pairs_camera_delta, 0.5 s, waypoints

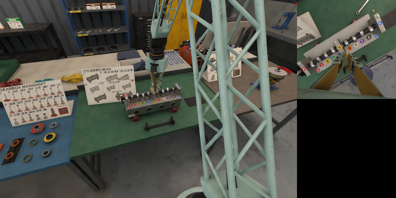R 54 -72 931, 2 73 68, 92 25 -29, 12. Base. Head -16 43. Camera 1621, 0 -73 -68

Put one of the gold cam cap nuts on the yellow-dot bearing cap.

position x=-17 y=+5 z=+8 rotation rx=+0.1 ry=-2.8 rz=-1.2 grip=-12 | base forward=+0 left=+0 turn_left=+0.0
